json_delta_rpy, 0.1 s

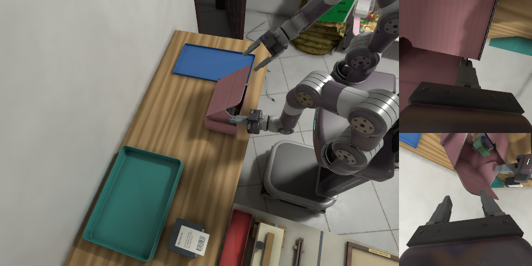R 447 -105 283, 66 55 -52, -74 60 -30, 67. L 469 93 127, 98 4 -19, -5 100 -4, 2. Base. Camera 357 572 1056, 22 -37 -90, -94 -32 -11

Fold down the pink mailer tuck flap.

{"right": {"position": {"x": 9.7, "y": 18.2, "z": 9.7}, "rotation": {"roll": -2.5, "pitch": 1.1, "yaw": 4.4}}, "left": {"grip": 0.00}}
